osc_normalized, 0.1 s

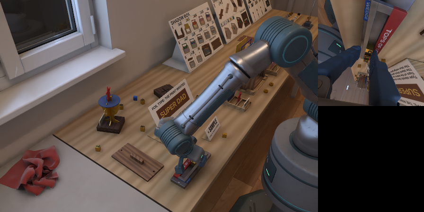R 478 160 42, -23 -51 -83, 89 -45 3, 28. Base. Camera 472 855 785, 15 -79 -60, -98 -18 -1

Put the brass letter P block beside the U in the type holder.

[0.002, 0.001, 0.001, -0.004, 0.002, 0.001, 0.36, 0.000, 0.000, 0.000]
